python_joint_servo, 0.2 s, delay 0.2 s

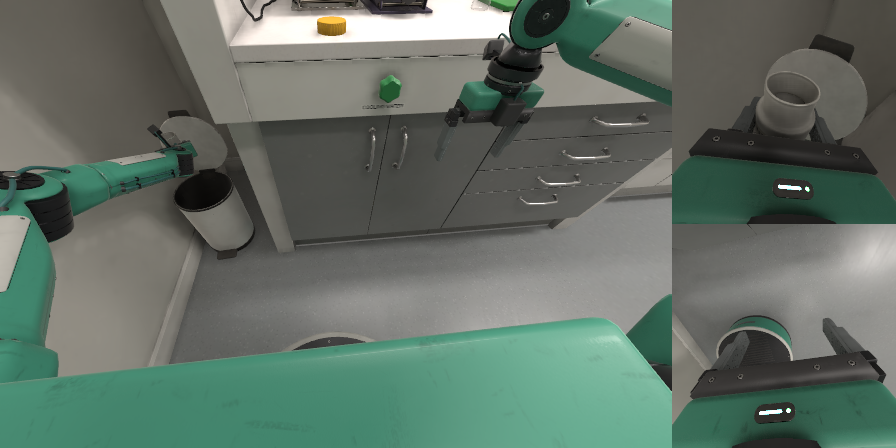R joints 115 62 -94 115 108 -101 54, 489 -311 764, 0 0 -100, 0 -100 0, 110. L joints 85 35 -119 50 11 -41 -67, 912 512 547, 83 49 -27, 50 -86 -1, 66. Torso joints 251. Camera 129 -7 1034, 60 -6 -80, -10 -100 0
right.servo_j([2.005, 1.080, -1.641, 2.001, 1.889, -1.767, 0.946])
right.gripper.move(0.110)
left.servo_j([1.475, 0.604, -2.070, 0.873, 0.184, -0.718, -1.164])
left.gripper.move(0.066)
torso.move(0.251)

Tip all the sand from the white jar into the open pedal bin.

right.servo_j([2.009, 1.079, -1.646, 2.001, 1.889, -1.765, 0.945])
left.servo_j([1.475, 0.603, -2.074, 0.871, 0.185, -0.716, -1.159])
left.gripper.move(0.056)
torso.move(0.248)
